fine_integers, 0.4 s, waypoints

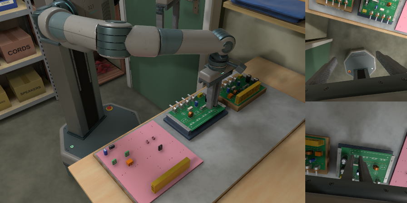R 724 -145 87, 0 0 -100, -38 -93 0, 15. L 472 -2 265, 0 0 -100, 0 -100 0, 128. Base. Camera 909 -940 753, -37 67 -64, 88 47 -2
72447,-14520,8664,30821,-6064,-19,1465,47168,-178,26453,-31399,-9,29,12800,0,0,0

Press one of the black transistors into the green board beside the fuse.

72446,-14537,6926,30824,-6060,-4,0,47186,-182,26445,-31391,-8,24,12800,-2,-5,-2
